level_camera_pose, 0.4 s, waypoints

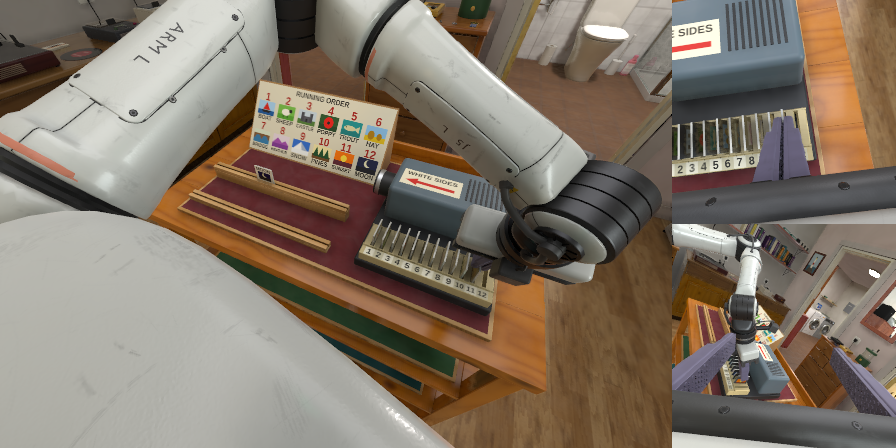R 372 110 19, -49 7 87, 78 -41 47, 128. L 239 378 251, 20 89 42, 90 0 -43, 1. Base. Head 39 49. Camera 466, 0 75 66, 100 0 0
R593528255451507587578459547128 L560595313520589542590500457001 B500500500 E500500

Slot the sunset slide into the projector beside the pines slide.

R593528255452507587578459547128 L560596313520589542590500457016
